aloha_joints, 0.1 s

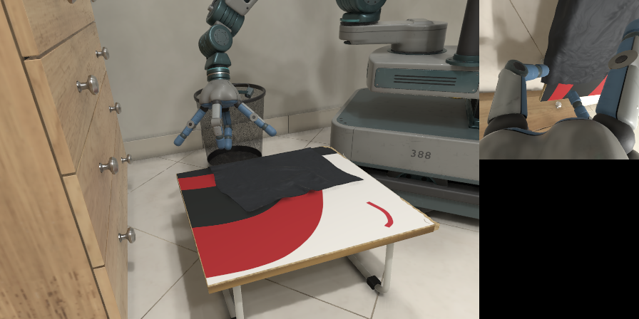R joints -14 -29 59 84 -30 29 -50, 448 471 264, -24 38 -89, -29 85 44, 58, tips 0 -38 157, 124 0 138, 0 38 157, -124 0 138. Torso joints 79. Camera 13 1151 609, 45 -78 -44, -88 -47 -6
[-0.252, -0.513, 1.027, 1.460, -0.524, 0.497, -0.868, 0.36, 0.000, -0.038, 0.157, 0.124, 0.000, 0.138, 0.000, 0.038, 0.157, -0.124, 0.000, 0.138, 0.079]

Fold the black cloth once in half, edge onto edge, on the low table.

[-0.256, -0.450, 1.119, 1.306, -0.639, 0.572, -0.974, 0.37, 0.000, -0.039, 0.158, 0.123, 0.000, 0.138, 0.000, 0.040, 0.158, -0.124, 0.000, 0.139, 0.079]
